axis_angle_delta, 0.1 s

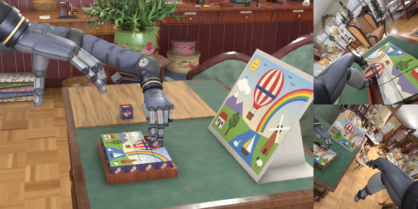R 444 -195 313, 20 6 -98, 93 32 21, 96, tips 15 -12 123, 21 106 124, 4 106 125, -13 107 122, -28 104 102. L 572 169 66, 9 -30 -95, -31 90 -32, 36, tips 15 -21 124, 24 -71 125, 7 -71 125, -10 -43 56, -22 -42 51. Camera 670 -951 578, -8 93 -35, 100 9 2

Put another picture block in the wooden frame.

right position: 0.0 0.0 0.0; thumb: 0.0 0.0 0.0
left position: 0.1 -0.2 -0.8; gripper: 2.1; thumb: 0.1 -1.1 -0.2; index: -0.1 0.6 -0.1; middle: 0.0 0.5 -0.2; ring: 0.0 0.0 0.0; little: 0.1 0.1 0.1
